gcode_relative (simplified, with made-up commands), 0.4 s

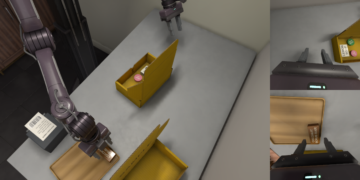R 563 -386 63, 25 3 -97, -6 100 1, 62. L 447 258 166, 55 -9 -83, -15 -99 0, 44. Base. Camera 760 -434 834, -32 38 -87, 76 65 1

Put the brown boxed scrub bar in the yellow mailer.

T1 G91 G1 X2.4 Y-0.7 Z-30.6 A0.0 B0.0 C0.0 S47.2
